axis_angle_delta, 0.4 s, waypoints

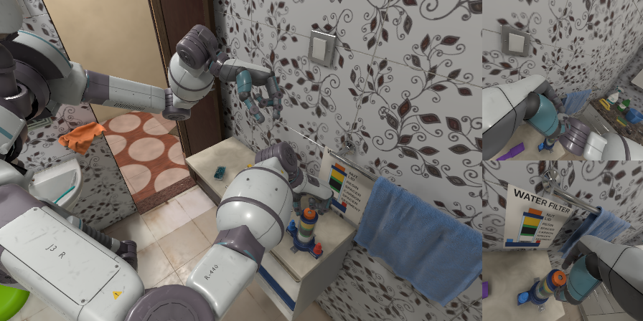R 778 -218 946, 1 0 -100, 95 -31 1, 29, tips 19 25 153, 22 93 155, 9 54 86. L 660 -125 1260, 8 -76 -64, -99 -11 0, 9, tips 22 -37 154, 24 -79 155, 9 -55 92. Base. Camera 455 -675 1616, 18 73 -66, 96 -26 -3

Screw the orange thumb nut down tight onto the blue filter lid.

right position: -3.8 -2.6 3.3; rotation: 0.88 -0.41 -0.23 12.3; gripper: 2.9; thumb: 0.2 -0.1 0.0; index: -0.1 -0.1 0.0; middle: 0.0 0.0 0.7
left position: 0.0 0.0 0.0; thumb: 0.0 0.1 -0.1; index: 0.1 0.0 0.0; middle: 0.0 0.0 -0.1
base: 0.0 0.0 0.0
